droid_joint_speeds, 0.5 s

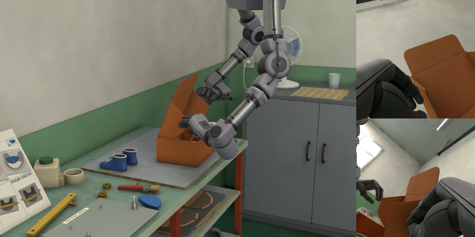R joints -39 17 85 142 -65 -143, 168 -132 194, 58 61 -54, 37 40 84, 0, tips 14 43 123, 21 53 126, 5 51 126, -11 51 122, -29 52 110. L joints -4 18 53 129 -90 -130, 304 160 182, 37 -83 -42, -17 38 -91, 10, tips 15 -34 125, 22 -60 125, 5 -59 126, -12 -60 121, -31 -61 109. Torso joints 758. Base. Camera 720 1814 686, -21 -94 -26, -97 22 -1

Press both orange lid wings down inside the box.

[0.00, -0.01, -0.01, 0.00, 0.00, 0.00, 1.00, 0.000, 0.000, 0.000, 0.000, 0.000, 0.000, 0.000, 0.000, 0.000, 0.000, 0.000, 0.000, 0.000, 0.000, 0.000, 0.11, -0.04, 0.00, -0.07, -0.01, 0.09, 0.89, 0.000, 0.000, 0.000, 0.000, 0.000, 0.000, 0.000, 0.000, 0.000, 0.000, 0.000, 0.000, 0.000, 0.000, 0.000, 0.000, 0.000, 0.000, 0.000]
